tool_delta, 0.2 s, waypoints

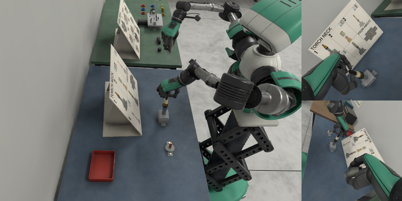R 165 708 1161, -1 100 -1, -56 -1 -83, 21, tips 15 29 124, 23 65 125, 6 65 125, -10 43 56, -22 42 51. L 147 807 869, 1 100 -1, 98 -1 -20, 8, tips 17 -30 106, 18 -64 107, 6 -44 74, -10 -41 65, -21 -38 58. Base. Camera 973, 6 69 72, 100 -8 0

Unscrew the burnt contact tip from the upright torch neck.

R500500500500500500485t502517495i499490497m500494498r500499500l500500500 L500499500501501548501t500500500i500500500m500500500r500501501l500500500 B500500500
